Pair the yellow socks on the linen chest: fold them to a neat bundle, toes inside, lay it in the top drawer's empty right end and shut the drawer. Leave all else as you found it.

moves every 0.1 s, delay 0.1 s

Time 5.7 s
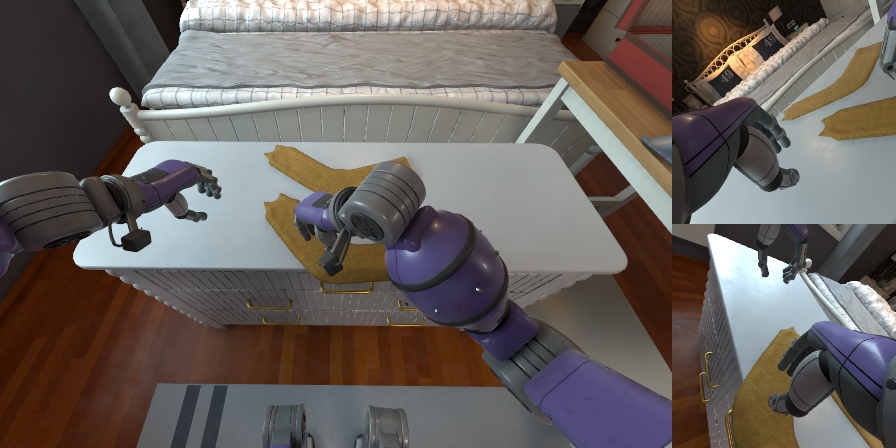C557 R491606306500600500429500571034t515522624i521572625m504572625r488573622e563595255 L438599323509597524466526410032t515476624i521430625m504430625r488429622e375539237 E501556

hold
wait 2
R500501500
R500507501
R501514501
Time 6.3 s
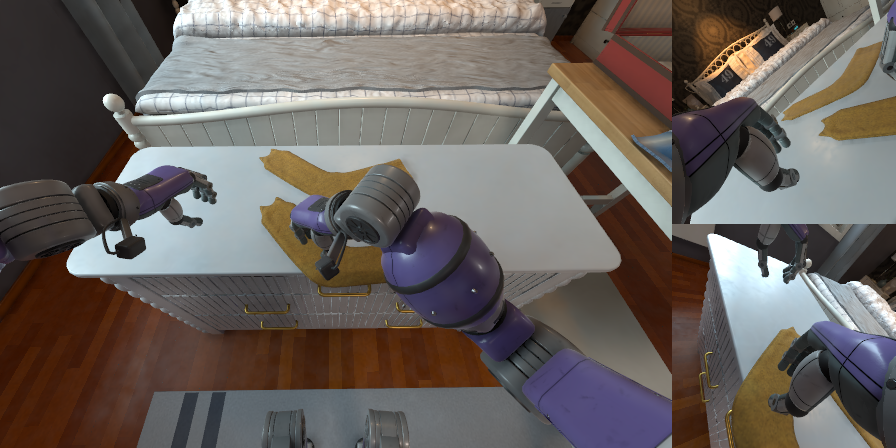C556 R489607306500600500428500569034t515522624i521572625m504572625r488573622e562595256 L436599322509597524468526409032t515476624i521430625m504430625r488429622e375539234 E500556

R501521502
R501526502
R500523502
R500516501
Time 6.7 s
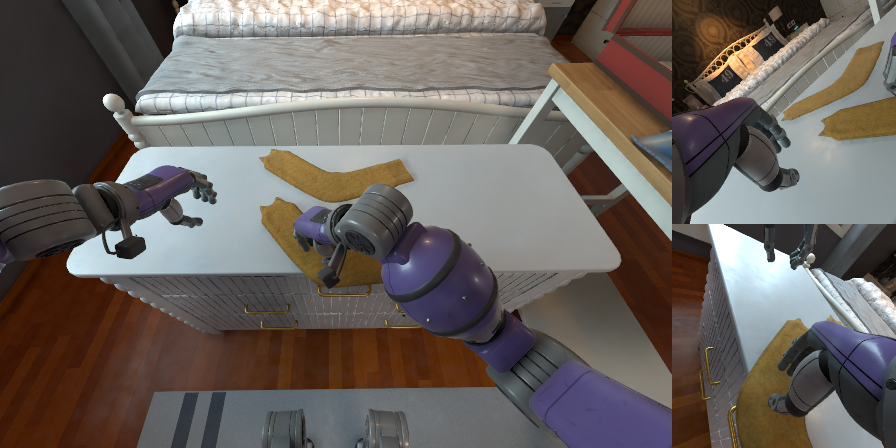C556 R490616307500600500428500569034t515522624i521572625m504572625r488573622e564596252 L436599322509597524468526409032t515476624i521430625m504430625r488429622e375539234 E500556

R500509500
R501507499
R501506499i500501501m500501501
R501504499r500499500
Rt501504500i500499500m500499500r500494500
R500503500t501509499i500496499m500498500
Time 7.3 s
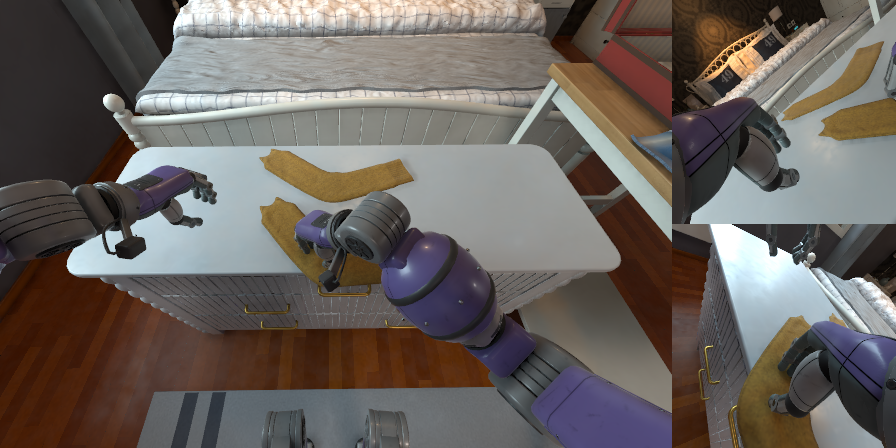C556 R490618307500600500428499569034t515522624i521571625m504572625r488572622e564597251 L436599322509597524468526409032t515476624i521430625m504430625r488429622e375539234 E500556

Rt501507499
Rt500504500i500498500r500498500
Rr500498500
Rt500498500
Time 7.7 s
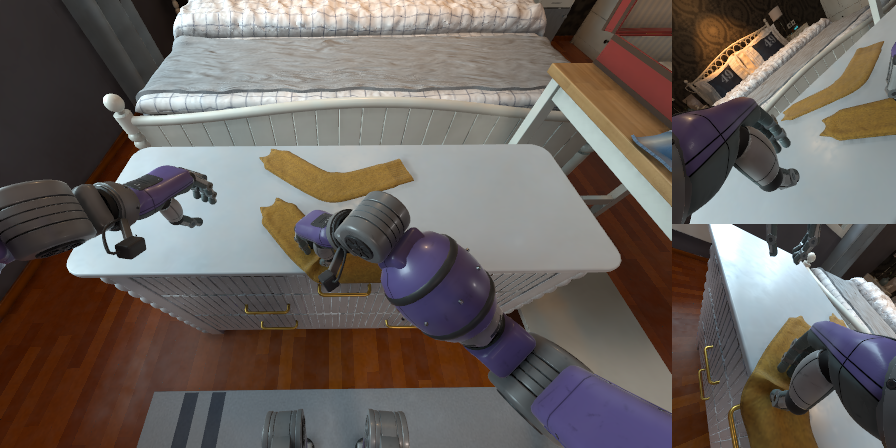C556 R490618307500600500428500569026t515528623i521568625m504570625r488567622e564597251 L436599322509597524468526409032t515476624i521430625m504430625r488429622e375539234 E500556

R501503499t500498500m500499500r500498500
hold
Rt500498501
Rt500500501i500499500r500499500
Rt501510498i500494499m500496499
Rt502521493i500487497m500493498
Rt503530488i499482494m500490497r500499500
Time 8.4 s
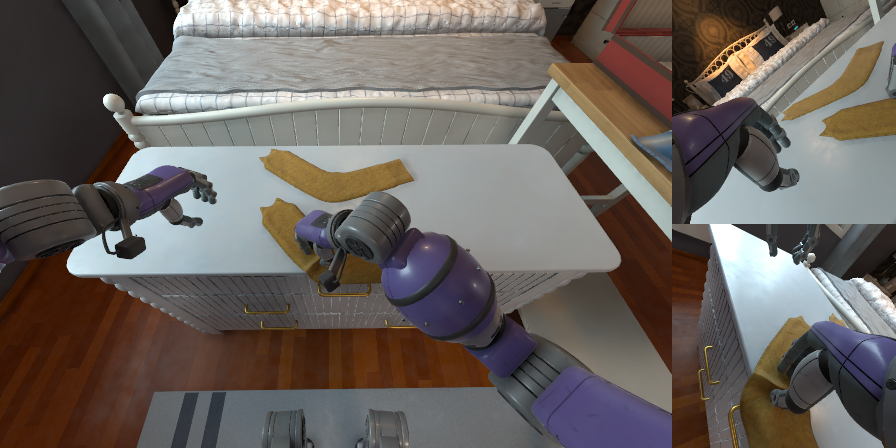C556 R490618307500600500428499569024t515529624i521567625m504568625r488564622e564597251 L436599322509597524468526409032t515476624i521430625m504430625r488429622e375539234 E500556

Ri499485495m500492498r500498500
Rt501514494m500494499r500497500
Rt502514494i500488496m500495499r500497500
Rt502515493i500487496m500495499r500496500
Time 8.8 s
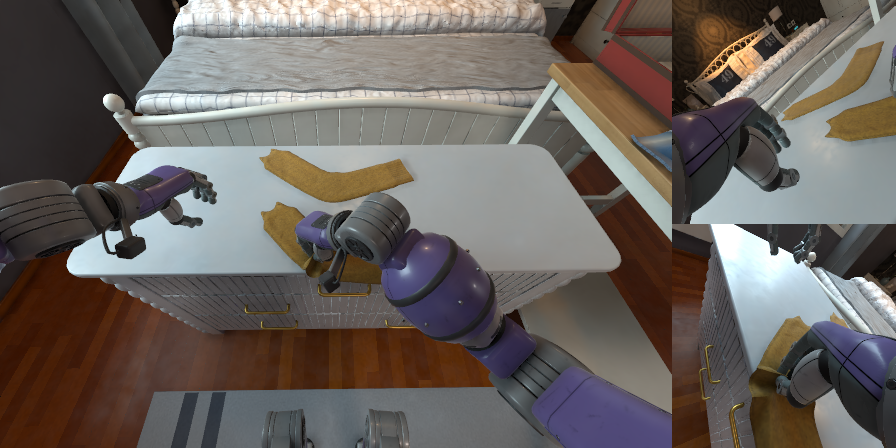C556 R490618307500600500428500569000t516546619i520559623m504559622r488562622e564597250 L436599322509597524468526409032t515476624i521430625m504430625r488429622e375539234 E500556

Rt502516493i500486496m500495499
Rt502517492i500485495m501495499r500497500
Ri500484495m501495499r500497500
Rt502518491i499484494m501494498r500497500
Rt502519491i499483494
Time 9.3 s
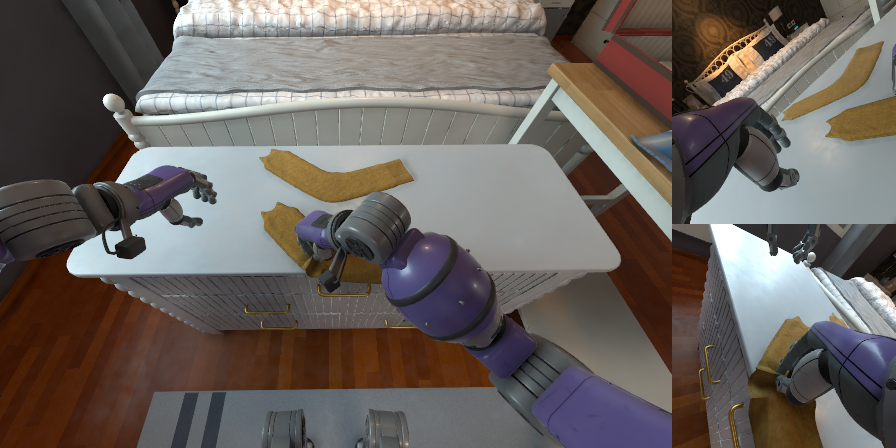C556 R490618307500600500428500569000t517546620i522558624m505557623r488557622e564597251 L436599322509597524468526409032t515476624i521430625m504430625r488429622e375539234 E500556

Rm500493498r500498500
Rt502520490i499483493
R500500500500500500500i498482493r500498500
R500499500t501521489m500494497r500498500
R500498500
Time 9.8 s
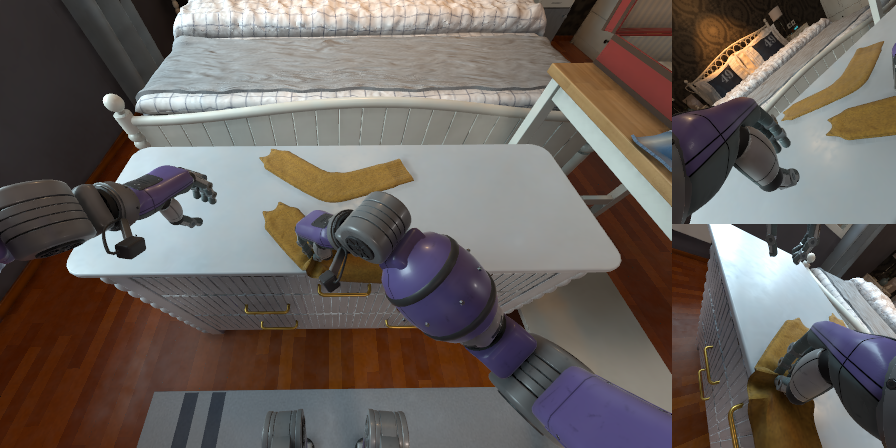C556 R490618307499600500428499569000t518546620i523558625m504554623r488554622e564597251 L436599322509597524468526409032t515476624i521430625m504430625r488429622e375539234 E500556

R500492500499500499500t501521489i496482492r500498500
R501485500t501521489m500494498
R503477500500499500500i496481492
R505470500500498500500
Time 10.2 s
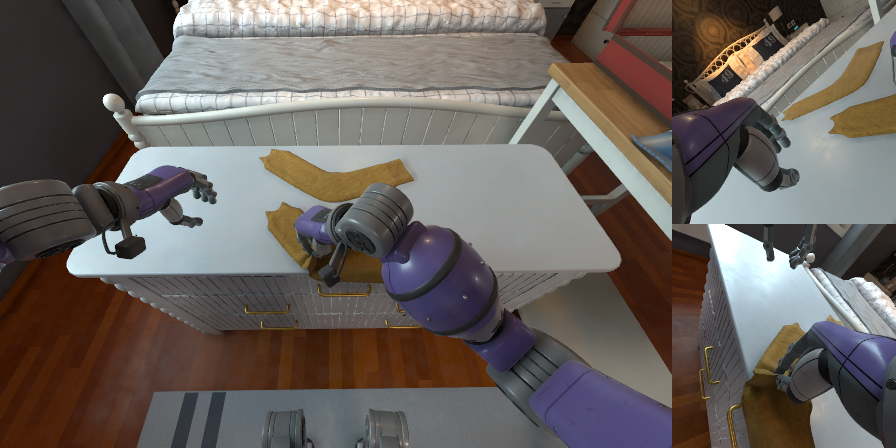C556 R490613307500600499428500569000t517547620i523558625m504553623r488552622e564596252 L436599322509597524468526409032t515476624i521430625m504430625r488429622e375539234 E500556

R508463500500498500500t502521489
R510459500500498500500m501494497r500499500
R513455500500496499500
R516455500500495499500m501493497
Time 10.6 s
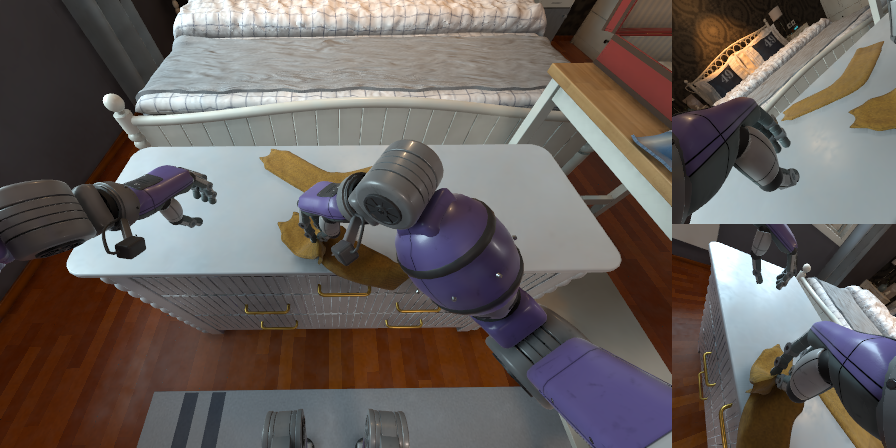C556 R494597307500600500425500567000t518548620i527556625m504553624r488551622e564593259 L436599322509597524468526409032t515476624i521430625m504430625r488429622e375539234 E500556

R521456501500494500500e517475527
R525459501499493500500t501521489e533465528
R530463501499492500500e544459523
R533466500500490500500e541464512
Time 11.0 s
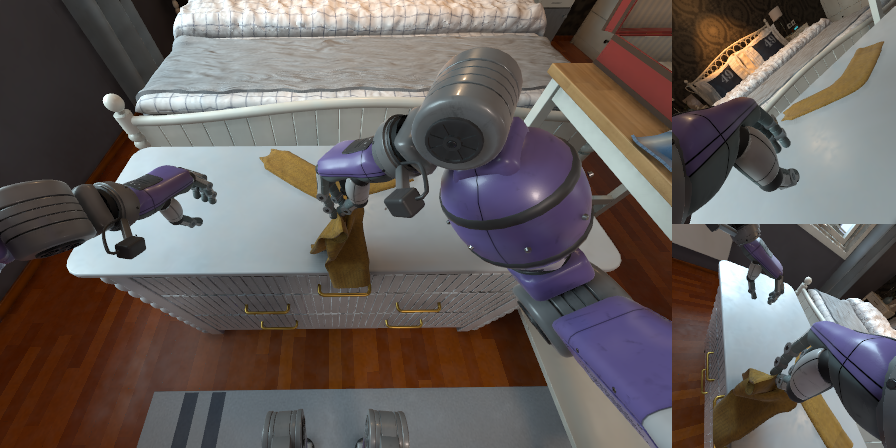C556 R504578307501600500419500559000t518549620i527556625m504553624r488551622e571582271 L436599322509597524468526409032t515476624i521430625m504430625r488429622e375539234 E500556

R537471500500489500500i492482492r500499500e542467502
R541475501499488500500e541471494
R545481501499488500500i494480491
R546486501499488500500m501492496
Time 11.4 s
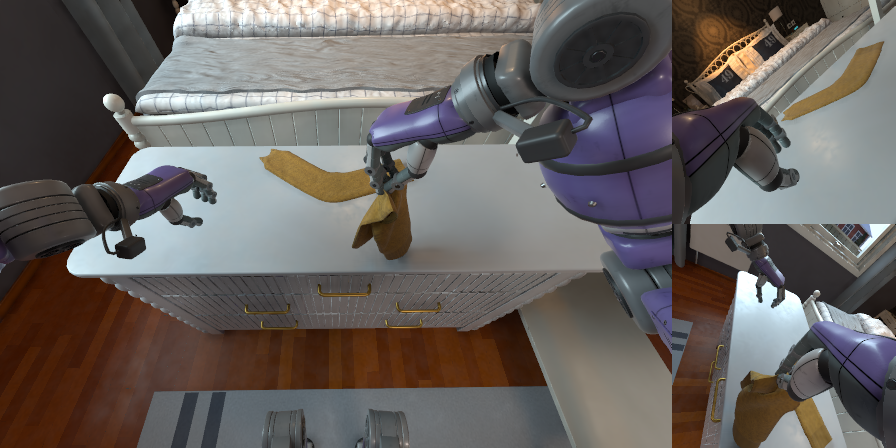C556 R520566307501600500410500544000t516549620i519558626m503553624r488550622e589568272 L436599322509597524468526409032t515476624i521430625m504430625r488429622e375539234 E500556

R544492500499489500500
R542496500500490500500
R535500500500492500500
R529501500500493500500
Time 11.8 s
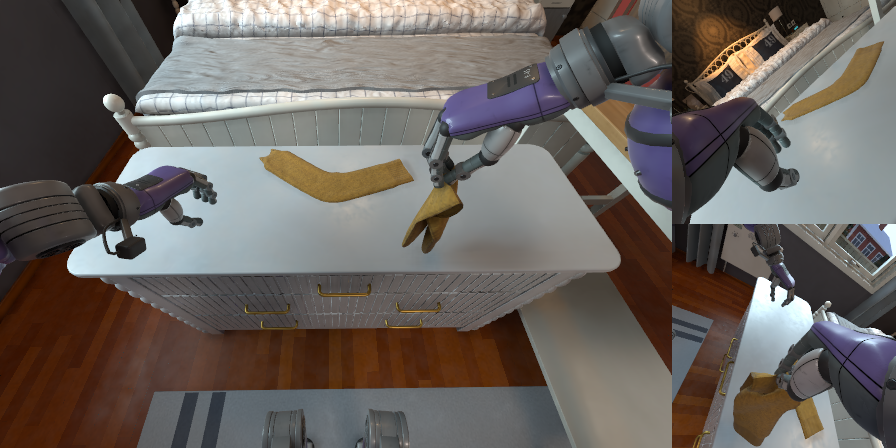C556 R539563307500600501405500530000t517549620i521558626m504553624r488550622e601563264 L436599322509597524468526409032t515476624i521430625m504430625r488429622e375539234 E500556

R520500501500495499500
R513500501499497499500
R506500500
hold
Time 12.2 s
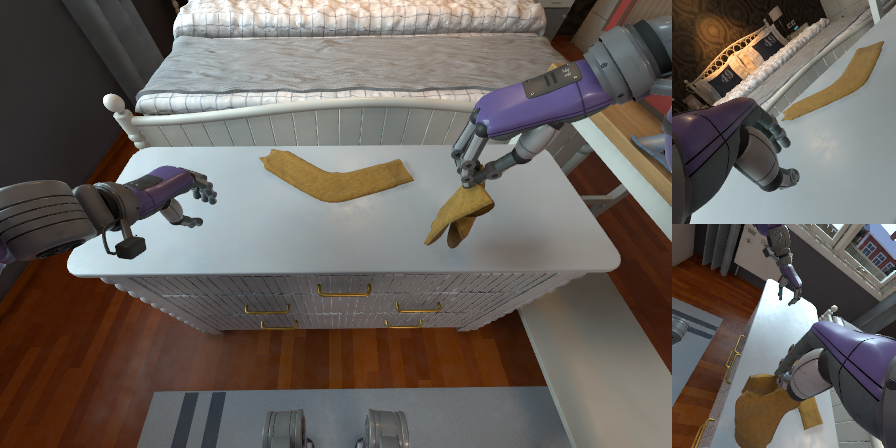C556 R547564307500600500403500523000t517549620i521558626m504553624r488550622e605561260 L436599322509597524468526409032t515476624i521430625m504430625r488429622e375539234 E500556

hold
hold
hold
hold
